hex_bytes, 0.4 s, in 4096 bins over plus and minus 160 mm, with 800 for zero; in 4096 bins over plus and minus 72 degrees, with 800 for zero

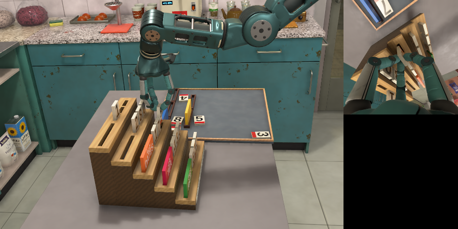R -72 480 990, 6 99 -15, 36 -16 -92, 7, tips 0 -10 150, 14 8 152, -8 5 150. Base. Camera 644, -3 46 89, 100 6 0

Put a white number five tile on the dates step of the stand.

8147F38607F77FB813FFF800800800800800800800800800800800800
